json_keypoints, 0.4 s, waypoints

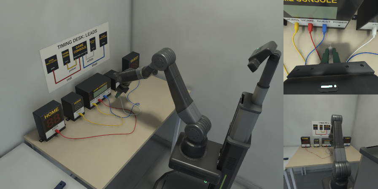R 666 -188 70, 42 -1 -91, -4 -100 0, 12. Base. Camera 11 1055 1131, 28 -75 -60, -92 -38 4
{"arm": {"points": [616.1, -186.4, 178.8, 666.8, -171.9, 69.8, 665.5, -204.0, 69.6]}, "base": [0.0, 0.0, 0.000]}

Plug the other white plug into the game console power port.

{"arm": {"points": [666.3, -210.7, 159.0, 717.7, -210.7, 50.0, 713.7, -230.7, 50.1]}, "base": [0.2, -0.1, 0.000]}
